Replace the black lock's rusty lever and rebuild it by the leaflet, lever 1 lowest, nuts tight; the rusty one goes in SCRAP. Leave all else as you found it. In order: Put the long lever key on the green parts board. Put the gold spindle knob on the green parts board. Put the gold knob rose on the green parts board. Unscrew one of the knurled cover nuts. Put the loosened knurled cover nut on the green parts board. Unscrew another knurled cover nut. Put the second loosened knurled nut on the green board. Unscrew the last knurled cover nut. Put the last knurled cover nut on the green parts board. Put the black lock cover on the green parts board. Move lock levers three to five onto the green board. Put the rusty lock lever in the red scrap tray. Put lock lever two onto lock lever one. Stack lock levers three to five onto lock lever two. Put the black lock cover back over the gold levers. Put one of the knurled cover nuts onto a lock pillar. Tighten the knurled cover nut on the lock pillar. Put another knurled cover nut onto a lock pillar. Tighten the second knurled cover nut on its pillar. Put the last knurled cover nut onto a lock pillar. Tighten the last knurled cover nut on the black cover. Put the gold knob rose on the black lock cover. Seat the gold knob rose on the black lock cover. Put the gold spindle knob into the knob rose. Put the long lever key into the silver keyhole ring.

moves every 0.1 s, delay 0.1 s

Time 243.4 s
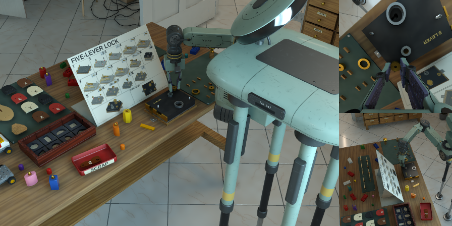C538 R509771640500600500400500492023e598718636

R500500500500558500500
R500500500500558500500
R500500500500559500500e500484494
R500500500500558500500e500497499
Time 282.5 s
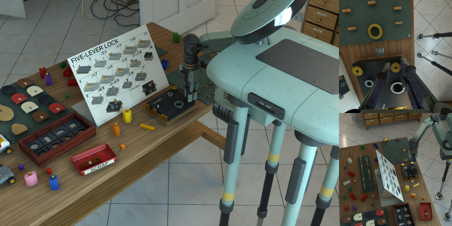C538 R525773624500600500561500421023e616705621

R501500499500500500500
hold
hold
R501500500500499500510
R501500500500494500508e499505502
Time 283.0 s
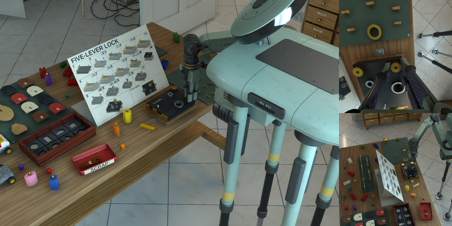C538 R525773624500600500561500420023e616705621

R500500500500475500500
R500500500500455500500
R500500500500444500500
R500500500501443500500e499528511
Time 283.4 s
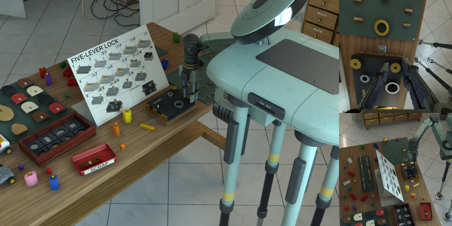C538 R525773624500600500584500445031e616710623

R499500500500441500500
R500501500500441500500
R500500500500441500500
R500500499500442500500
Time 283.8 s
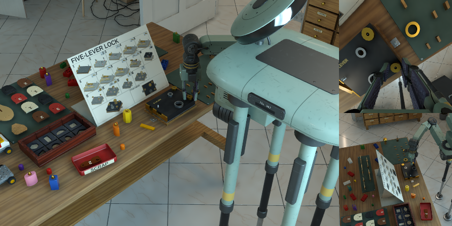C538 R525773624500600500594500534031e615723627

R500500500500442500500e499505502
R500501500501443500500
R500500500501441500500e499495499
R500500500500441500500e499500500
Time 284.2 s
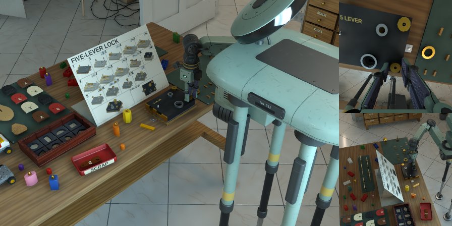C538 R525773624500600500538500592031e615726628

R500500500500442499500e500493499
R500500500500442500500e498502501
R500500500500442500500e499499500
R500500500500441500500e500501500
